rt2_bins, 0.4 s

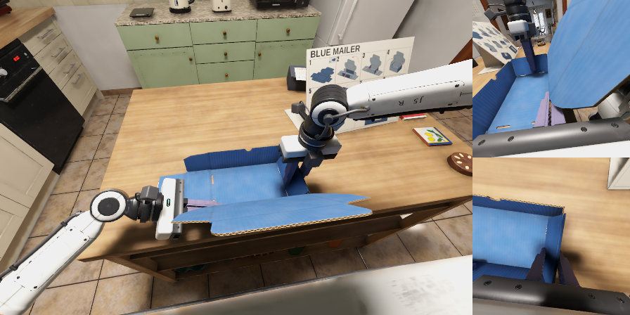R 406 -220 891, 1 2 -100, -3 -100 -2, 28. L 340 -16 893, 0 -90 -43, -100 1 -1, 2. Base. Head -9 52. Camera 144 -10 1360, 62 -9 -78, -15 -99 0

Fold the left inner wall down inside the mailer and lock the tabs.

0 128 128 128 129 128 128 223 128 128 128 128 128 128 255 128 128 128 128 128
